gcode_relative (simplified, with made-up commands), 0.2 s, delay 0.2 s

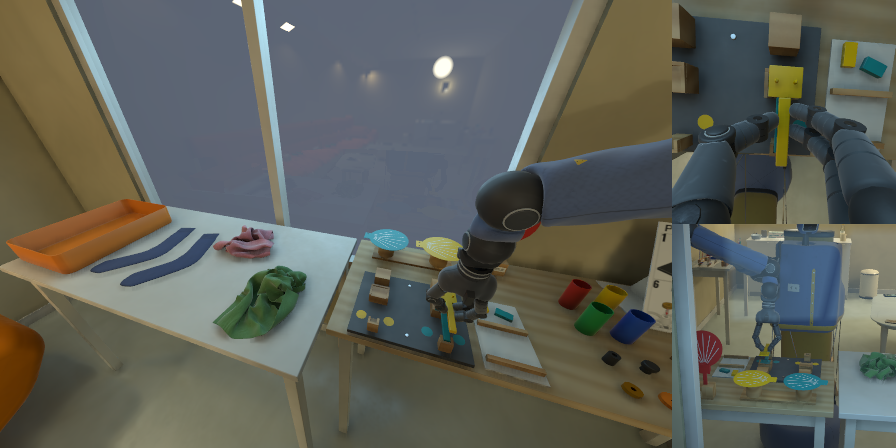R 612 -119 93, 26 -1 -97, 4 -100 2, 11, tips 0 -18 176, 15 16 178, -15 16 178. Camera 140 26 578, 81 30 -50, 34 -94 0

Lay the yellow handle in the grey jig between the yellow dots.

G91 G1 X-1.5 Y46.6 Z2.5 A-0.3 B0.1 C-0.1 S0.0
